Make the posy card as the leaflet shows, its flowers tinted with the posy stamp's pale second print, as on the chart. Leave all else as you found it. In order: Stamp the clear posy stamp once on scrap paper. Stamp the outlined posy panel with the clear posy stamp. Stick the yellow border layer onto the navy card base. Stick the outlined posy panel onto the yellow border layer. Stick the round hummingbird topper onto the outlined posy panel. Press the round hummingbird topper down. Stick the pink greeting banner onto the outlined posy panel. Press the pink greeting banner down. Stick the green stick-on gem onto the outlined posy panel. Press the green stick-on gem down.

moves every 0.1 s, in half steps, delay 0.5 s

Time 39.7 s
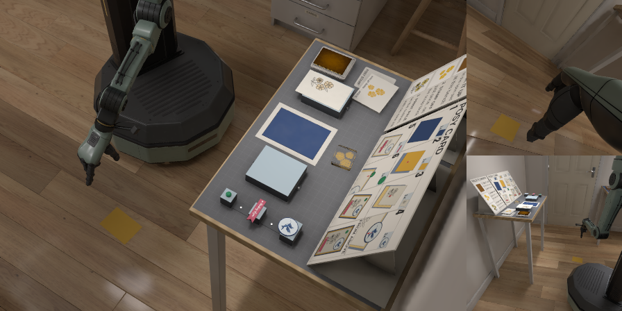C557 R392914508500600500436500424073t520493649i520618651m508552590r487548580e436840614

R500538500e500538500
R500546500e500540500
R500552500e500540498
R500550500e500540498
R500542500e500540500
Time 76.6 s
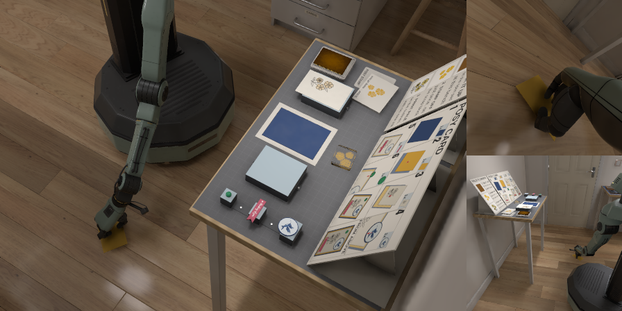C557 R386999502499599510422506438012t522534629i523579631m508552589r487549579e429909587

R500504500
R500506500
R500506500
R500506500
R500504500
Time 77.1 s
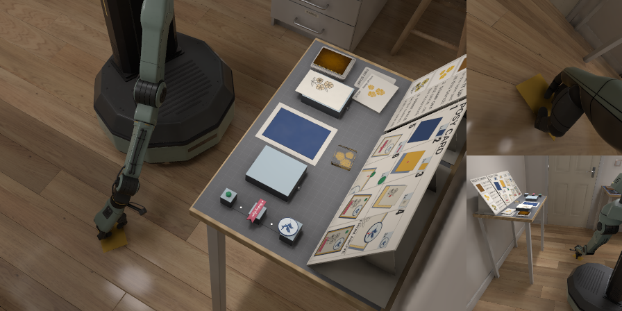C557 R386999502502599512422509438012t522534629i523579630m508552589r487549579e427907584

hold
hold
R500492500t500496500i500504500
R500482500t500493501i499509500
R500476500t500490501i499510500
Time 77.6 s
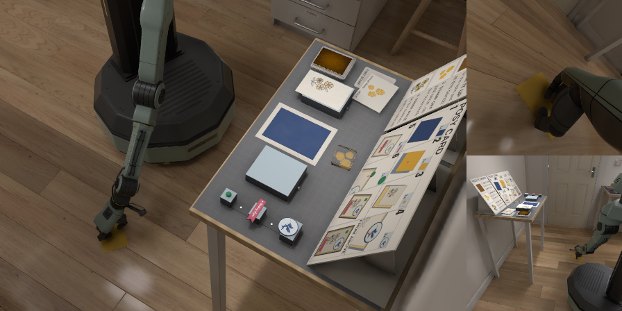C557 R386999502503599513422510438012t522534629i523579630m508552589r487549579e426906582

R500476500500502500500t499490504i498510504
R500484498500506500500t495490510i497509510
R498492496498508502500t496490514i498508513
R496498498498510502500t499491514i499506514
R496500498500512502500t502491509i500509509
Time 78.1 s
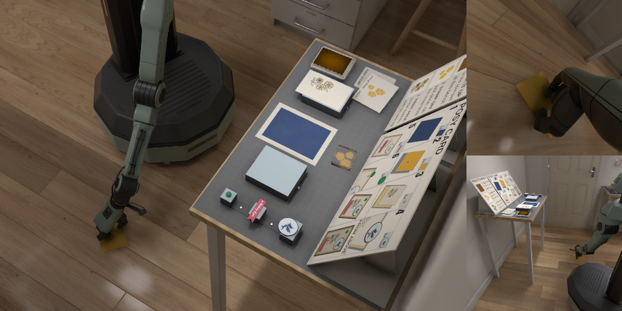C557 R386999502502599513422510438018t522530629i523583630m508552589r487549579e427907584

R496498496500512504500t503494504i500508504
R496496494498510504500t501496501
R496498496498510504500t500497500
R496496496500512504500
R496498496500512502500t499498500
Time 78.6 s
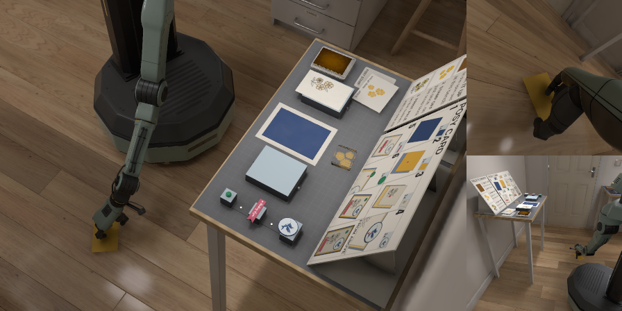C557 R386999502502599512419509442041t518515642i520598643m508552589r487549579e428908586

R496498494498510502500
R496498496498510504500
R496498496500510504500
R496500498500512504500
R498502498500512504500
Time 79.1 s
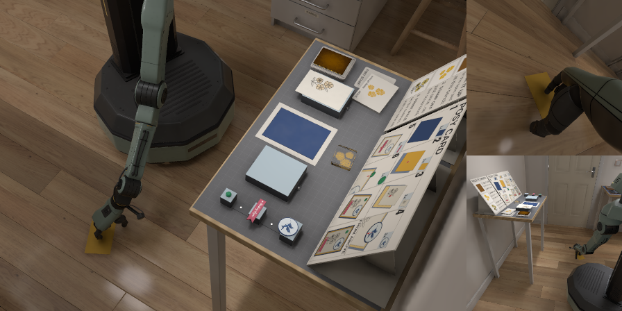C557 R384999501500599511412505452054t521506648i520607650m508552589r487549579e428907582

R500504500500510502500
R502502500500510502500
R502502500500506502500
hold
hold
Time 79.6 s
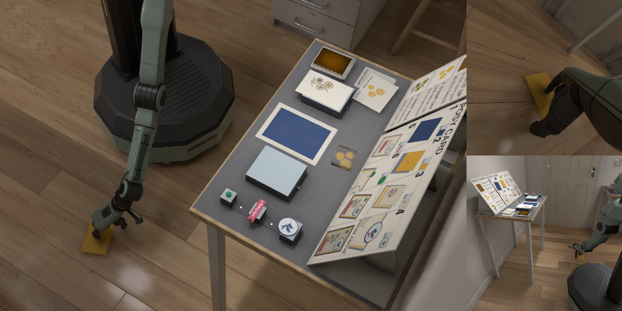C557 R383999500498600510408502461055t520505649i520607650m508552589r487549579e428903577

hold
R502498502500490498500t500504500i500495500
R506498504500478494500t500506498i500491494
R508500505499474492500t500510492i500489488
R510502503497474492500t501511485i502490484
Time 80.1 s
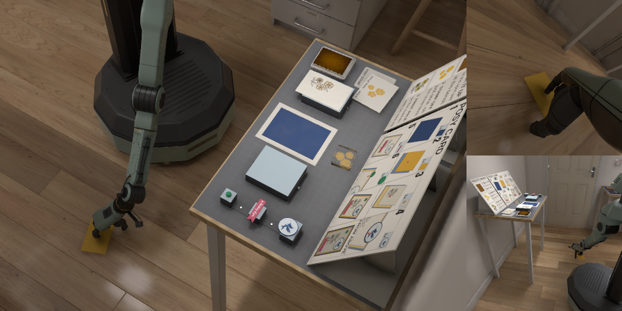C557 R383999500497599510405500468055t520505649i520607650m508552589r487549579e428900571

R508508505499476492500t502510483i502491487
R508514505499476492500t502508488i502491493
R508514503500474494500t501508495i501491498
R508514505502476494500t500510499i501490500
R510512501500486496500i501495500
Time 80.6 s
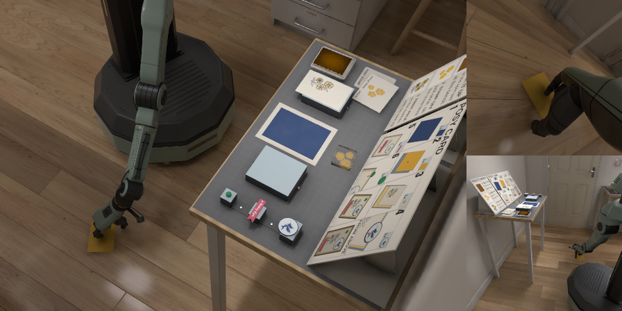C557 R385999500500600510410504456043t520512646i520596643m508552589r487549579e428905580

R510510501t500505500i501495500
R506508504500500498500t500505499i500496499
Rt500501499i500499499
R500502500t501500498i501495498m500500499r500500499
Rt500498500i500499500m500500501r500500501
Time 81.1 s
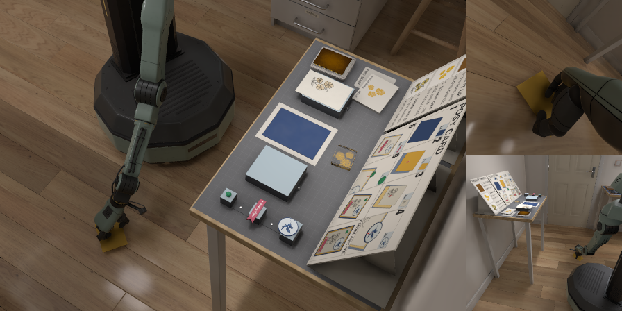C557 R387999502504599511424510436020t522528629i523581631m508552589r487549579e427908586

Rt500502501
Rt500502500i500499500m500501500r500500501
Rt501508497i501492497m500500497r500500497
Rt500502500i500500501m499500500r500500499
Rt500502500i500499500m500499500
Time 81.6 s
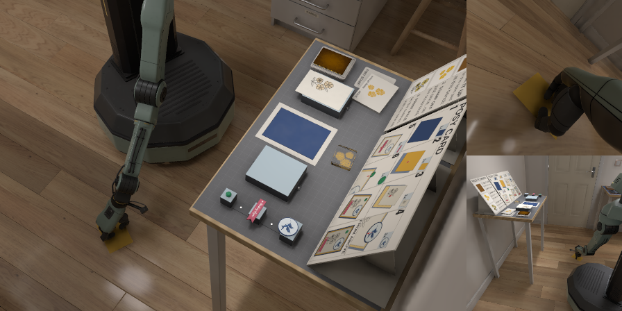C557 R389999502505599511425511434011t522534628i524576630m508552589r487549579e427908586

Rt499499502i499505502m500500502r500500502
Rt500499501r500500501
R500500500498500502500
R500504500493500509500
R502506502489498515500
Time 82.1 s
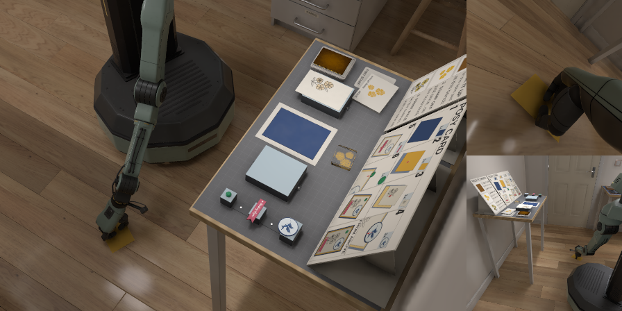C557 R389999502505599511425511434004t523538627i524570629m508552588r487549578e427908586

R504506504491498511500
R502506502
R500506498
R500506500
R500506502
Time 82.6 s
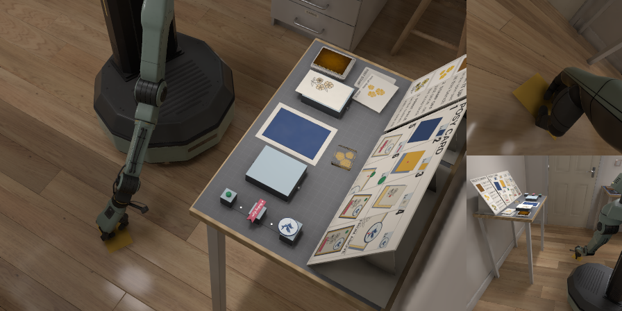C557 R388999502503600509425509434007t522538629i524575631m508552590r487549580e428909587

hold
hold
R496504502
R490504501
R488504499i499502502
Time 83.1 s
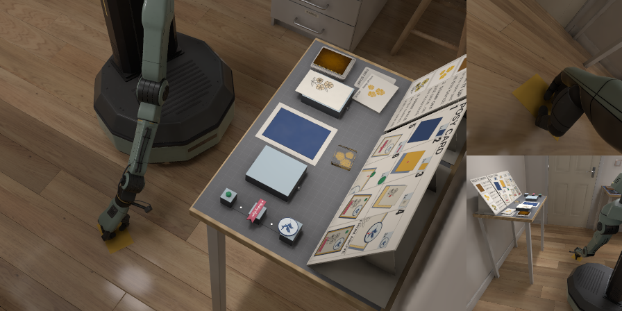C557 R388999502497600504425500433007t522538629i524574630m508552590r487549580e429909588

R488504499t499501500i499503502
R488504499
R490504501
R494504500i499504503
hold
hold
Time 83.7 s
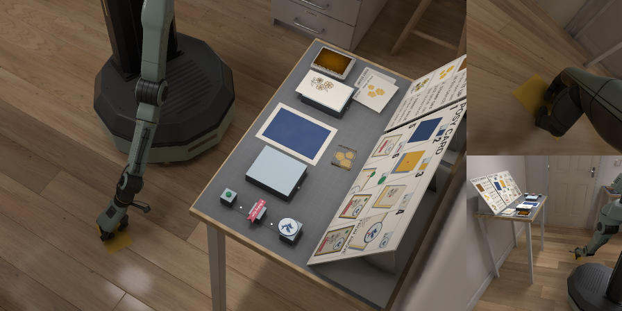C557 R387999501497600504426500433007t523537629i524574630m508552590r487549580e428909586

Ri499504503
R500506504500500502500
R500506506495500510500i499505503
R503504508489500515500
R507504508491506511500t501500500
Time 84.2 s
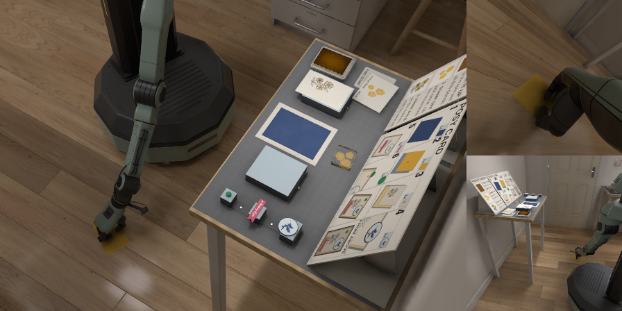C557 R385999500497600503425500433007t522537629i524574630m508552590r487549580e427907584

R508506505496512504500
R508506505500516502500t501498501
R508504505502516500500t501497501
R509504507502516500500i499500501
R506504506502516500500i500500501
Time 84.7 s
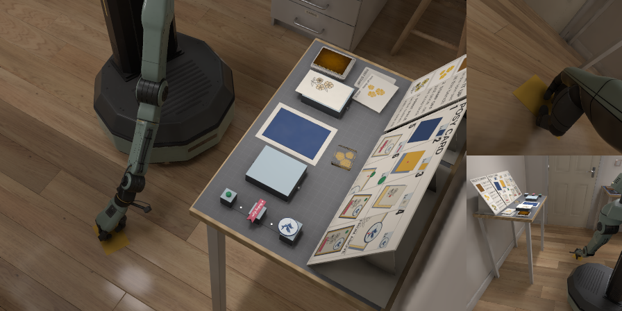C557 R385999500490599498426491434006t522539628i524576631m508552590r487549580e429909587

R504506504500510500500t501497501i500499500
Rt501497502i500499500
Ri500498500
Rt501499501i501497499m500500499
R500500500500500500500t501503499i501494497m500500497r500500498
